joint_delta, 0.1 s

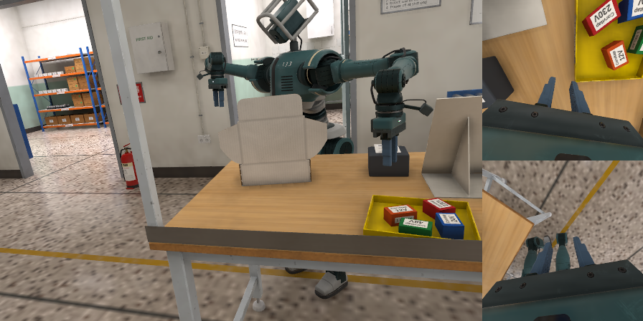R joints 114 57 -94 129 -74 92 -111, 345 -198 232, 8 1 -100, 5 -100 -1, 41. L joints 76 101 -82 75 -87 84 -98, 272 692 116, 0 3 -100, 95 31 1, 29. Torso joints 349. Base. Camera 1025 1264 414, -44 -85 -28, -87 49 -11

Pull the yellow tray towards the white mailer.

L474415467333536461532500 B500500500
